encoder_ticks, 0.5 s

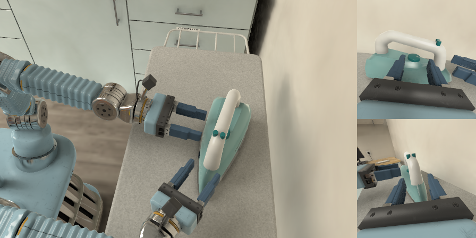R joints -11 32 -22 59 82 70 85, 690 -128 970, 48 88 0, 88 -48 5, 54. L joints -79 40 -72 86 28 -2 170, 674 -2 975, 99 -14 -8, -14 -99 -1, 54. Torso joints 240. Camera 661 -471 1574, -5 63 -78, 99 11 2
1925,2407,1793,2723,2986,2841,3014,54,1147,2500,1231,3030,2364,2030,3978,54,240

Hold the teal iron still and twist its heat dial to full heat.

1921,2409,1794,2722,2985,2836,3015,54,1153,2498,1235,3027,2363,2031,3976,54,240
